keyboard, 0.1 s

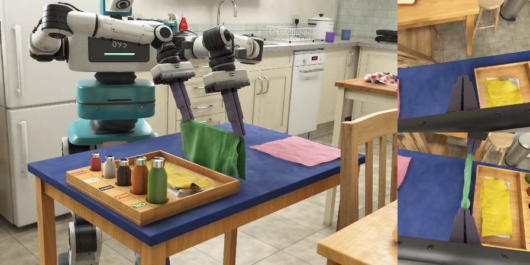R -20 332 1395, 35 87 -36, -72 0 -69, 2. L 120 333 1248, 27 92 -29, -73 0 -69, 2. Base. Camera 480, 1 26 97, 100 -3 0

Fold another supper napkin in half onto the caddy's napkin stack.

R> a5 f2 s2 x2 L> a6 f3 s1 x2
